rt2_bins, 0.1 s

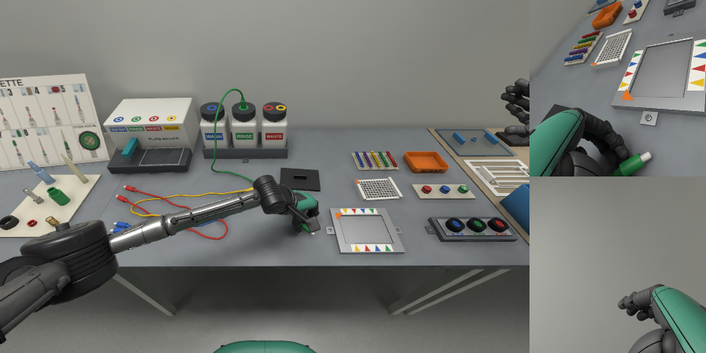R 470 -454 364, 50 86 8, 82 -50 29, 96, tips 15 -12 123, 21 106 124, 4 106 125, -13 107 122, -28 104 102. L 434 -110 21, -9 -8 -99, -68 73 0, 22, tips 15 -28 124, 23 -65 125, 6 -65 125, -10 -40 66, -21 -39 59. Base. Head 0 43. Camera 109 0 566, 68 0 -73, 0 -100 0

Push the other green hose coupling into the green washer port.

0 128 128 128 128 128 128 0 128 128 128 128 128 128 128 128 128 128 128 128 128 128 128 128 128 126 128 128 128 195 128 128 128 128 128 128 128 128 128 128 128 128 128 128 128 128 128 128 128 128
